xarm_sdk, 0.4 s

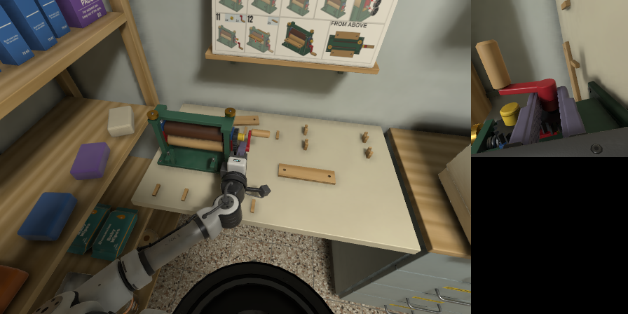R 720 79 77, 100 0 -10, -10 0 -100, 21. Base. Head 10 50. Camera 246 14 605, 64 12 -76, 18 -98 0
arm.set_servo_cartesian([720.2, 79.3, 76.9, -95.5, -0.1, -90.0])
arm.set_gripper_position(161)
base.move(0.0, 0.0, 0.0)
head.move(10.5, 49.8)

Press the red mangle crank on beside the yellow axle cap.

arm.set_servo_cartesian([719.6, 85.8, 76.7, -95.5, -0.1, -90.0])
arm.set_gripper_position(0)
base.move(0.0, -0.1, 0.0)
head.move(10.4, 49.7)
